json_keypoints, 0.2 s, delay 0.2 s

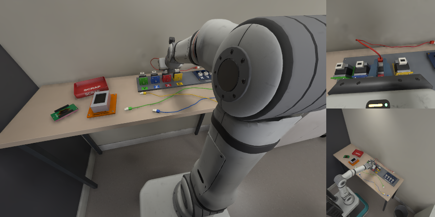R 626 2 85, 77 4 -64, 4 -100 -1, 13. Base. Head -10 45. Camera 1 135 400, 70 -13 -71, -18 -98 0
{"arm": {"points": [534.4, -2.4, 161.4, 625.8, 18.8, 84.8, 627.1, -14.3, 84.4]}, "base": [0.0, 0.0, 0.000], "head": [-0.183, 0.785]}

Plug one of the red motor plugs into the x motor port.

{"arm": {"points": [539.8, -2.5, 146.5, 628.7, 12.3, 66.6, 629.4, -7.7, 66.3]}}
